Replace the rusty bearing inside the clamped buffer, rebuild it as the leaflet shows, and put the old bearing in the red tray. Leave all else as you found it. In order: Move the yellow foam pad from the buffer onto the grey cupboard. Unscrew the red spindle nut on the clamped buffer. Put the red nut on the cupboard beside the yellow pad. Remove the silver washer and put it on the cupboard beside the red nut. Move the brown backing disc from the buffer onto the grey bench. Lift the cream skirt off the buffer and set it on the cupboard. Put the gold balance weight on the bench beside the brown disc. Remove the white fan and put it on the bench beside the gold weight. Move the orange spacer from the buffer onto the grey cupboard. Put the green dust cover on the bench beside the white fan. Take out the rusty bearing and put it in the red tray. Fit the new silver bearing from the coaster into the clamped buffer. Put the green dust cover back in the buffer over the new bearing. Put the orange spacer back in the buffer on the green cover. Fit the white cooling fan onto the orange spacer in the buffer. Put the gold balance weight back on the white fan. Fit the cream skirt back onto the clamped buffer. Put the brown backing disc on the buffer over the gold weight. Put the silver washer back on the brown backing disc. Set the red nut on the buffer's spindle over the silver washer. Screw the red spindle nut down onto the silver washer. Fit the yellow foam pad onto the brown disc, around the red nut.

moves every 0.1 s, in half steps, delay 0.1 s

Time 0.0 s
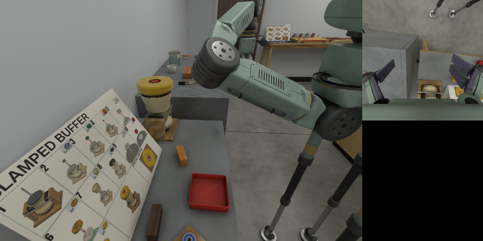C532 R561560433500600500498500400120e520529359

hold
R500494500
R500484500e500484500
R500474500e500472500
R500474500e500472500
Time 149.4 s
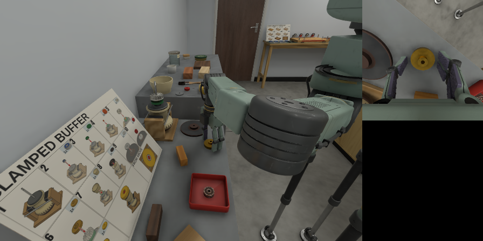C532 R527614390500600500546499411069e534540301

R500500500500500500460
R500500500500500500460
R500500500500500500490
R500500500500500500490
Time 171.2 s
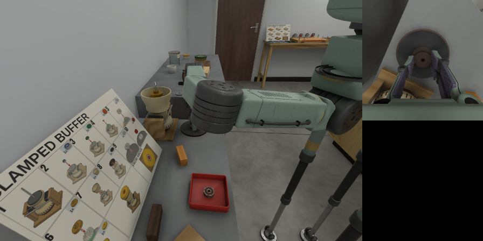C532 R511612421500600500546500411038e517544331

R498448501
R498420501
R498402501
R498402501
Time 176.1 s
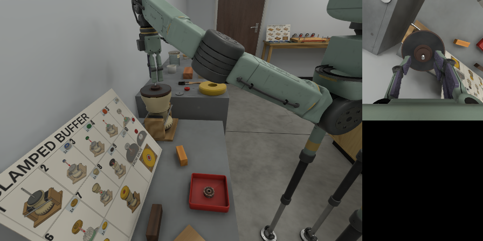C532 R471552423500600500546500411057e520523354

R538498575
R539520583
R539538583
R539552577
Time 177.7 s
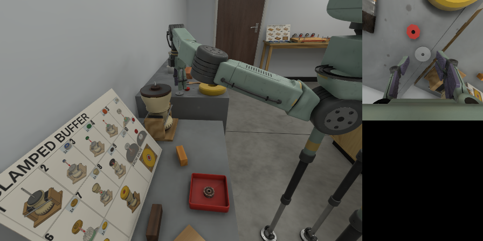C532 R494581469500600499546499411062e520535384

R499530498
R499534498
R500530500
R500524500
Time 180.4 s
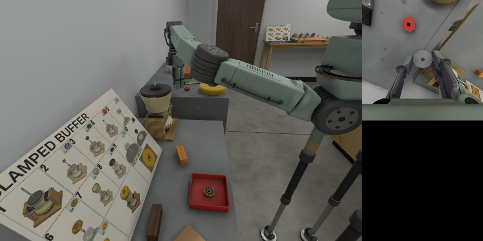C532 R491575463500600500546500411043e519533379

R467422436
R466430434
R464436430
R462444425
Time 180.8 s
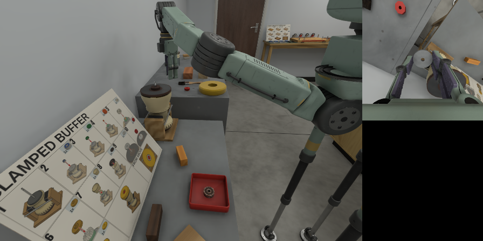C532 R484559449500600500546500411043e520525371

R460452419
R458474416
R458496416
R467516436
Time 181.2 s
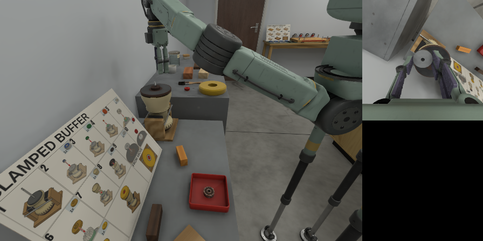C532 R476549432500600500546500411043e521521362

R479526459
R490522482
R497512493
R500504500
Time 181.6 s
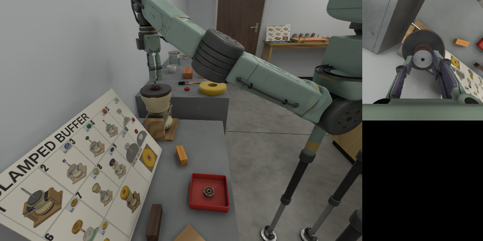C532 R471553422500600500546500411043e520524353

R500502500
hold
hold
hold
R500504500
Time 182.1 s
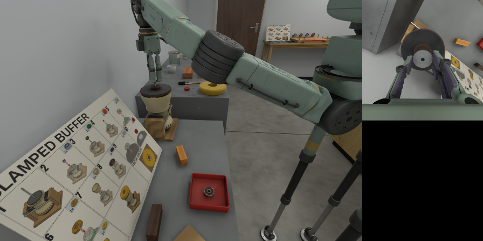C532 R471554422500600499546500411043e520524353

R500508500
R500510500
R500512500
R500510500
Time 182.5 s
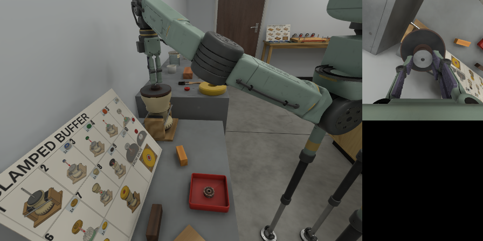C532 R471555422500600499546499411043e520524353

R500506500
hold
hold
R500510500e502498495
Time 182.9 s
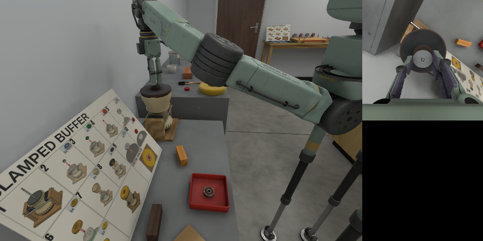C532 R471556422500600499546500411043e519525352

R500520500
R500520500
R500514500500500500515
R500508500
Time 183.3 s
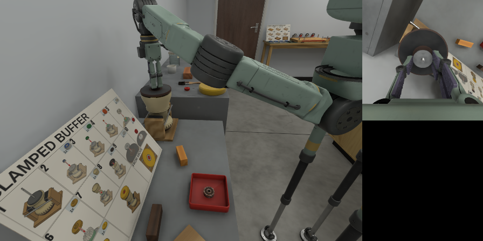C532 R471560422500600499546500411043e519526351

hold
hold
hold
hold
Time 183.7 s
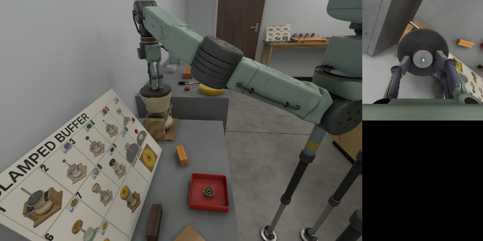C532 R471561422500600499546499411059e519526351

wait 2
R500474500
R503448501500500500488
R511446515
R518464534
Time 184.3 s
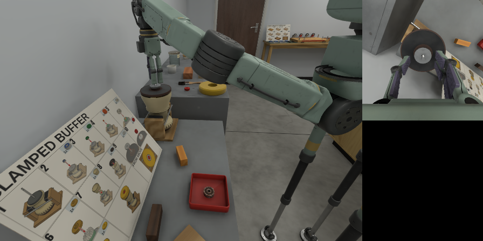C532 R471553422500600499546500411058e520524352

R532480560
R545492577
R550508583
R548522584
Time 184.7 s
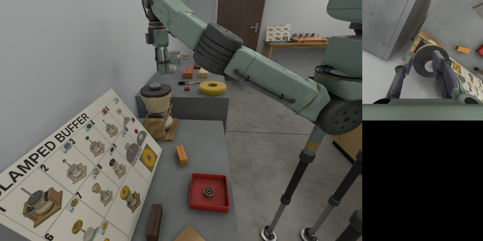C532 R479550436500600499546499411047e521521362

R548536584
R547542582
R546550578
R543554577
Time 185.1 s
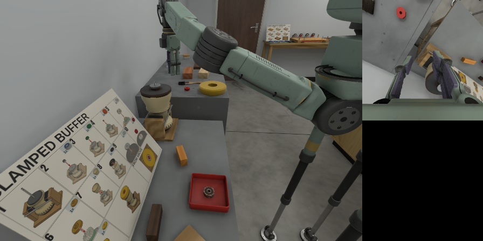C532 R489558454500600499546499411047e522523373

R542556574
R543558573
R540558570
R538558566
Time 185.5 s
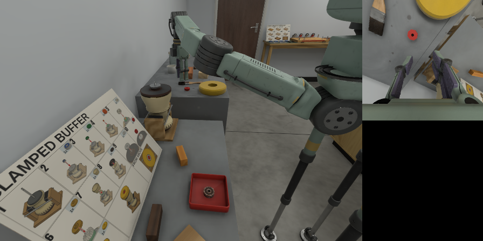C532 R499570470500600499546499411047e523529385

R530548552
R522534538
R510516520
hold
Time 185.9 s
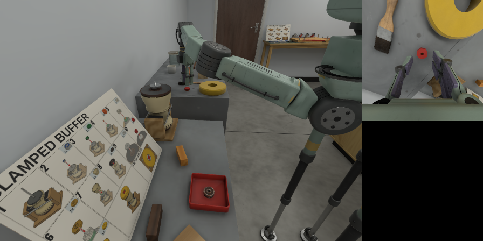C532 R505580481500600499546499411047e524534394

hold
hold
R500516500
R499530498
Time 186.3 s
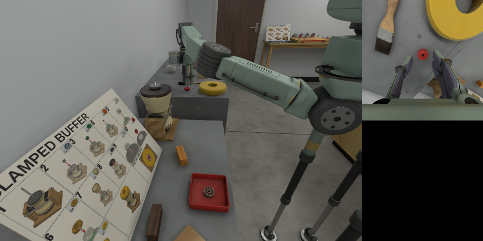C532 R505580481500600499546500411047e524534394

R499534498
R499528498
R500524500
R500518500
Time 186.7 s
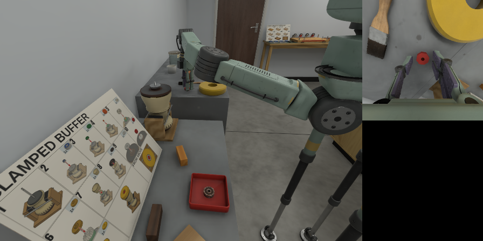C532 R505587480500600499546499411047e523537393

R500510500
hold
hold
R500500500500500500460
R500500500500500500460
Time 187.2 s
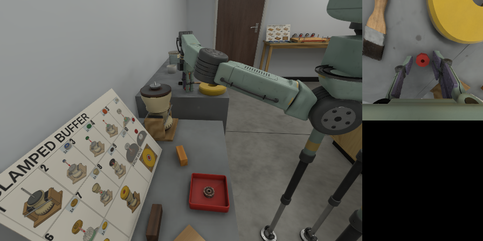C532 R505589480500600499546499411047e522539393

R500500500500500500460
R500500500500500500460
hold
hold
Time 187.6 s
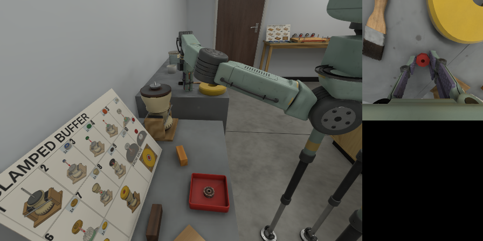C532 R505589480500600499546499411030e522539393

hold
hold
hold
hold
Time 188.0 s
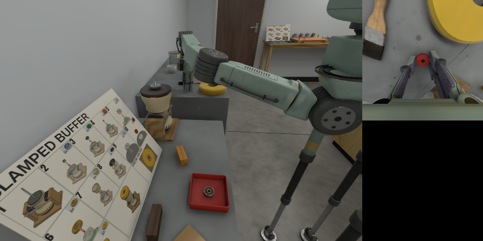C532 R505589480500600499546499411030e522539393

R500490500
R500478500500498500500
R497456493500480500500
R490440482500460500500
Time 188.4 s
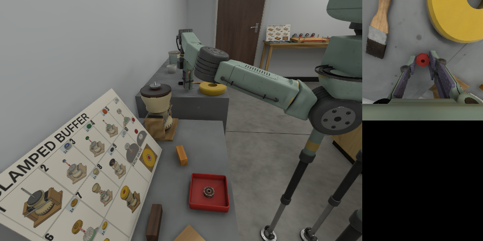C532 R505586480500600499548499412030e523538393

R481440469500436500500
R477444460500416500500
R474450452500406500500
R473458451500408500500
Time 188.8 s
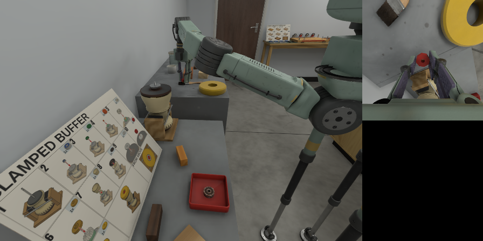C532 R500573473500600500586500448030e523530389

R469462446500406500500
R468464444500406500500
R468466444500406500500
R468466444500406500500
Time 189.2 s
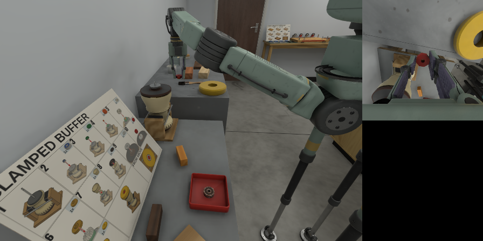C532 R494564461500600500599500516030e523524379

R467468442497406499500e501482465
R467468442497406499500e501486465
R466468445500406500500
R468466444500406500500e503486466
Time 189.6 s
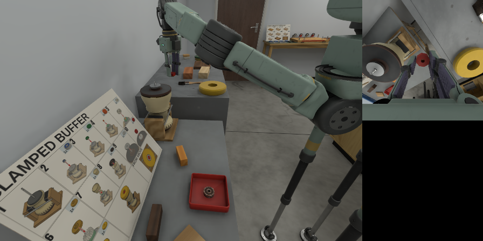C532 R487557449500600500564500577030e523519371

R468466444498406501500e501494471
R465468443498406501500
R468472444500408500500
R467474442500408500500e501494471
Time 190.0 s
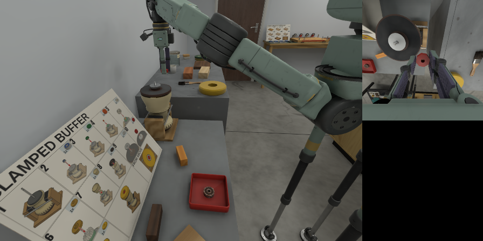C532 R480550437500600500499500600030e524516364

R466482438498406501500e500502468
R467496442498410501500
R476518458500428500500
R484534472500448500500
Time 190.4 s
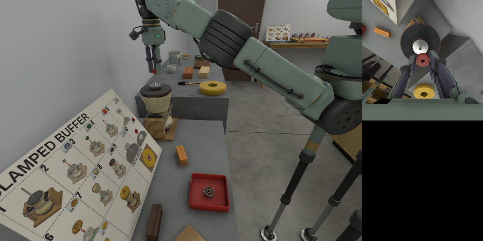C532 R473548424500600500437500577030e524515357

R492530486500470500500
R498514496
hold
hold
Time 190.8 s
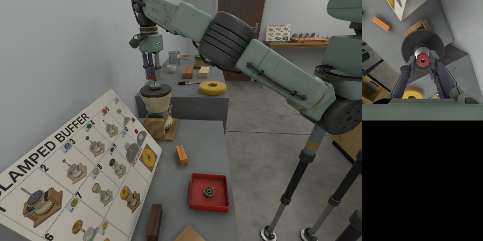C532 R471553422500600500423500564030e524516353

hold
R500502500
R501506502
R499508503
R498510501
R500510500
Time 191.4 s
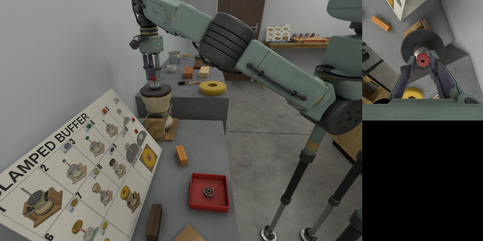C532 R471554422500600500424500564030e524516352

R500508500
hold
hold
R500504500
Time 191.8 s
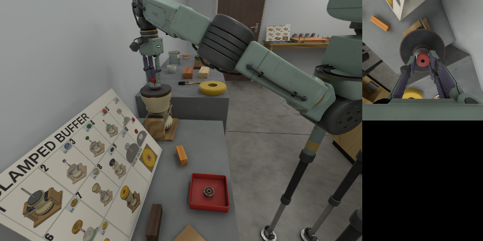C532 R471555422500600500423500564030e523517352

R500508500500508500500e491518495
R500508500500544500500e485528495
R500504500500582500500e487526499
R498500501500598500500
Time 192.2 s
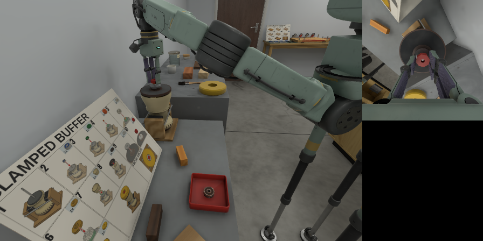C532 R471557422500600500434500575030e522520351

R498500501500602500500
R498500501500606500500
R499500503500604500500
R499500503500606500500e497504503
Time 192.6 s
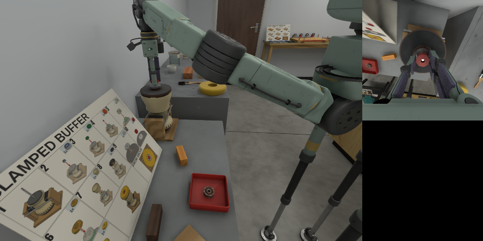C532 R471557422500600500503500600030e520524351

R499500503500604500500
R499500503500602500500
R499500503500604500500
R500500504500606500500
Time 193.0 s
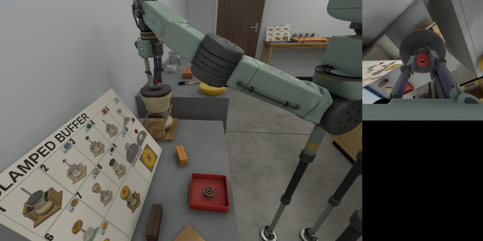C532 R471557421500600500573500568030e519526351

R502500504500604500500
R502500504500606500500
R502500504500604500500
R502500504500606500500
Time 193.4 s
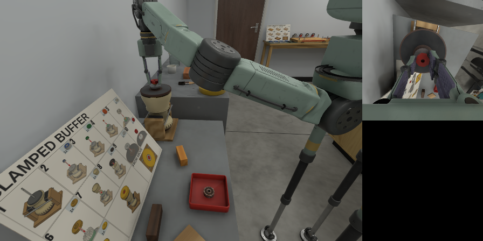C532 R471557421500600499600500497030e518528352

R502500504500606500500
R503500503499604498500
R503500503499604498500
R503500503499606498500e502500499
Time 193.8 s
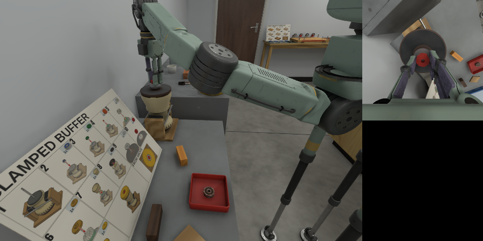C532 R471557422500600499568500427030e517530352

R503500503499604498500
R503500501499604498500e504490498
R503500501499606498500
R503500501499606498500
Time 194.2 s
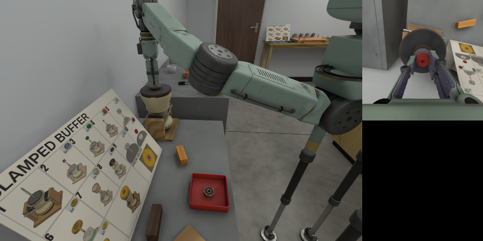C532 R471557422500600500497500400030e517529352

R503500501499598498500
R503500501499562498500
hold
hold
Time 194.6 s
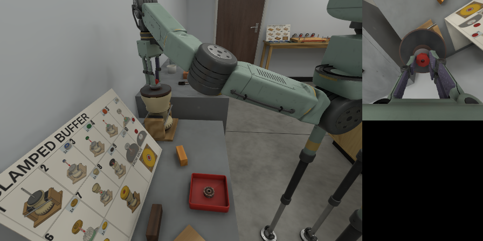C532 R471557422500600500436500423030e517530352

R502500499500500500500
hold
hold
R502500499498498501510
hold
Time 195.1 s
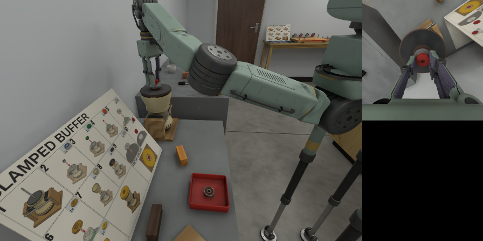C532 R471557422500600500435500424030e517530352

hold
R500500500500500500500
R500500500500492500500
R500500500500456500500
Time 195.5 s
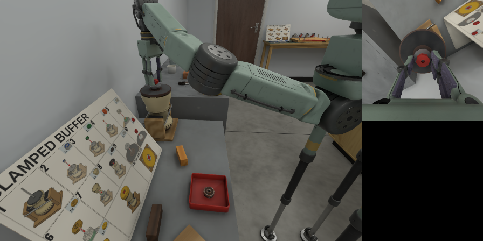C532 R471557422500600499436499424040e517530352

R500500500500416500500
R500500500500398500500
R500500500500396500500
R500500500500392500500
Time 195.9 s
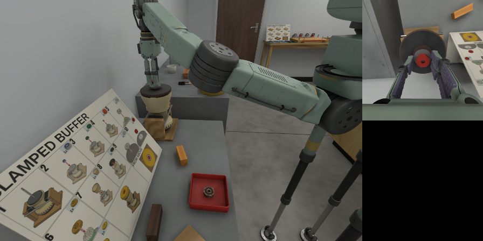C532 R471557422500600499491499400040e518529352

R500500500501392502500
R500500500501396502500
R500500500500394500500
R500500500500394500500
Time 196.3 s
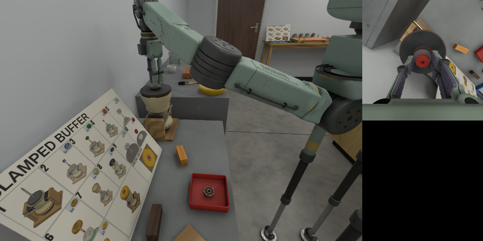C532 R471557422500600499566499425040e519526352

R500500500501394502500
R499500498501392502500e509480496
R500500500502396499500
R500498500502396499500
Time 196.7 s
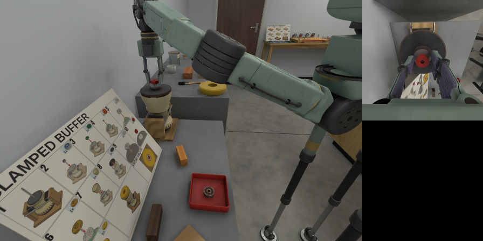C532 R471557422500600499600500495040e520523351

R500500500500394500500
R500500500500394500500
R500500500500396500500
R500500500500394500500e504492500
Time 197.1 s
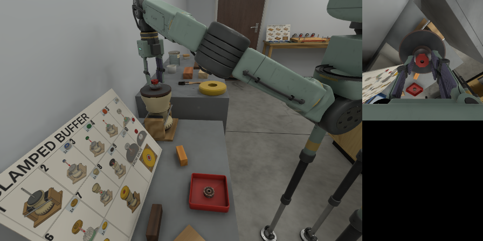C532 R471557422500600500567500574040e522519351

R500498500499392503500e500500500
R500500500500394500500
R500500500500394500500e501498502
R500500500500394500500e500502500
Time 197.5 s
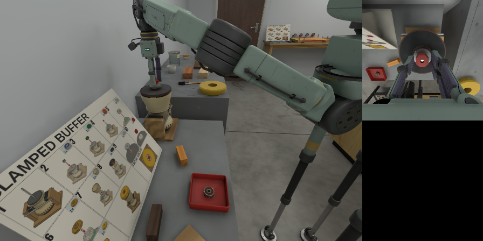C532 R471557422500600500502500600040e522519351

R501500502500396500500
R500500500500394500500e500498500
R500500500500394500500e497504499
R500502500500392500500
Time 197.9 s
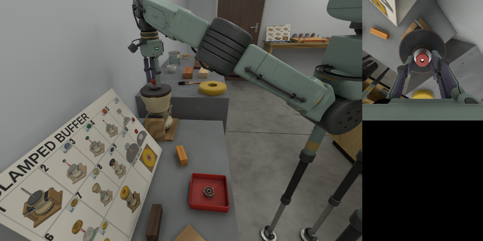C532 R471557422500600500431500572040e523518352

R500500500500392500500e498504501
R500498500500394500500
R500500500500402500500
R500500500498438501500
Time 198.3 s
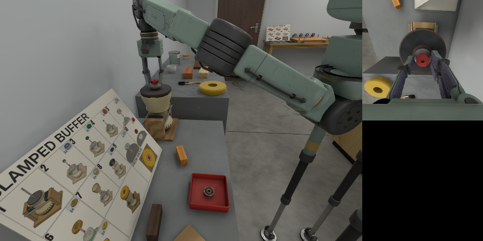C532 R471557422500600500400500500040e523519351

hold
R500500500
hold
R500500500500500500460
R500500500
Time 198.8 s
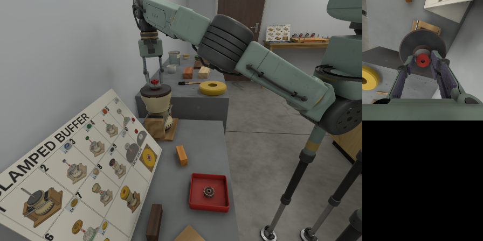C532 R471557422500600499402500482040e523517352

hold
hold
hold
hold
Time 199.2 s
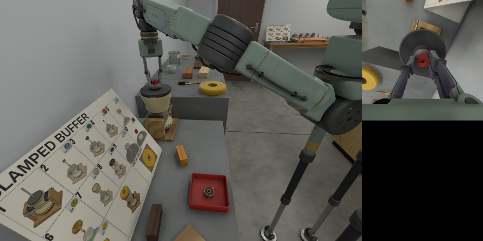C532 R471557422500600499402500482030e523517352

hold
hold
R500500500502508499500
R500500500502544499500
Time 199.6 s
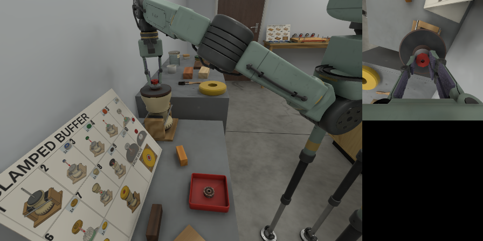C532 R471557422500600499402500482030e523517352

R500500500500584500500
R500500500500602500500
R500500500500604500500
R500500500500606500500
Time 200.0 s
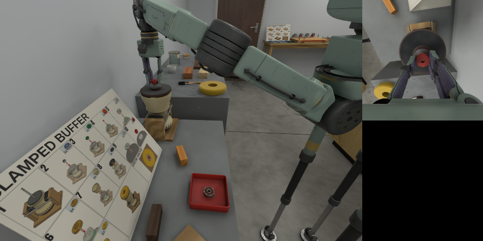C532 R471557422500600499406500534029e522519351

R500500500499608498500e489524500
R500500500499606498500
R498500501499604498500
R498500501499608498500
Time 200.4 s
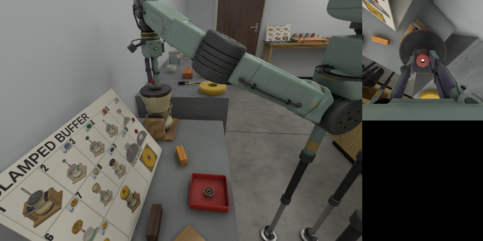C532 R471557422500600500458500591029e520524351

R499500503499604498500
R499500503500606500500
R499500503500606500500
R499500503500606500500
